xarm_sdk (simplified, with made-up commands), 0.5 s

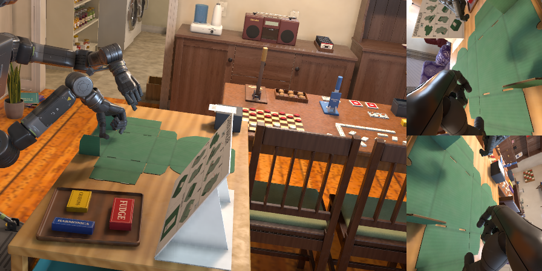R 603 -194 94, 36 -20 -91, 47 88 -1, 34, tips 15 13 110, 15 81 111, 6 43 75, -10 41 66, -21 39 59. L 604 102 96, 37 20 -91, -46 89 1, 33, tips 15 -14 110, 15 -80 110, 6 -44 74, -10 -40 66, -21 -39 60. Base. Camera 925 -1756 779, -2 93 -38, 99 7 12
right.set_servo_cartesian([602.9, -194.0, 94.2, -179.7, 24.5, 152.0])
right.set_gripper_position(300)
right.move_thumb(15.4, 13.2, 109.9)
right.move_index(15.1, 80.6, 110.6)
right.move_middle(5.9, 43.4, 74.7)
right.move_ring(-9.8, 40.6, 65.9)
right.move_little(-21.3, 39.1, 59.5)
left.set_servo_cartesian([604.1, 101.9, 95.7, 179.5, 25.0, -152.6])
left.set_gripper_position(295)
left.move_thumb(15.4, -13.5, 109.7)
left.move_index(15.2, -80.0, 110.5)
left.move_middle(6.2, -43.6, 74.5)
left.move_ring(-9.7, -40.5, 66.5)
left.move_little(-21.4, -39.2, 59.9)
base.move(0.0, 0.0, 0.0)

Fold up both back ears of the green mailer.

right.set_servo_cartesian([713.9, -215.0, 57.6, -186.5, 31.1, 154.1])
right.set_gripper_position(304)
right.move_thumb(16.2, 12.8, 110.1)
right.move_index(14.6, 80.6, 110.6)
right.move_middle(5.9, 44.1, 74.3)
right.move_ring(-9.9, 40.7, 65.5)
right.move_little(-20.8, 38.8, 59.5)
left.set_servo_cartesian([715.3, 121.6, 59.5, 186.2, 31.4, -154.7])
left.set_gripper_position(296)
left.move_thumb(15.2, -13.5, 109.7)
left.move_index(15.6, -79.9, 110.6)
left.move_middle(6.2, -43.9, 74.7)
left.move_ring(-9.8, -40.1, 66.3)
left.move_little(-21.2, -39.1, 60.1)
base.move(0.2, 0.0, 0.0)
